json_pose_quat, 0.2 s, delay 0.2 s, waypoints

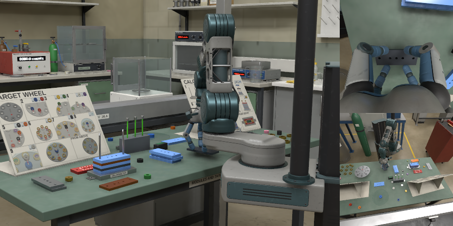R 325 -275 900, 0 0 -100, 40 -92 0, 59, tips 0 -39 157, 39 0 157, 0 39 157, -39 0 157. Base. Camera -112 1550 1342, 30 -94 -16, -95 -30 1
{"arm": {"position": [0.325, -0.275, 0.900], "rotation": [0.002, -0.979, -0.205, -0.001], "gripper": 0.059, "thumb": [0.000, -0.039, 0.157], "index": [0.039, 0.000, 0.157], "middle": [0.000, 0.039, 0.157], "ring": [-0.039, 0.000, 0.157]}, "base": [0.000, 0.000, 0.000]}

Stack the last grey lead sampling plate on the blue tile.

{"arm": {"position": [0.378, -0.205, 0.956], "rotation": [0.001, -0.939, -0.343, -0.001], "gripper": 0.045, "thumb": [0.000, -0.027, 0.153], "index": [0.017, 0.000, 0.150], "middle": [0.000, 0.018, 0.149], "ring": [-0.017, 0.000, 0.149]}}
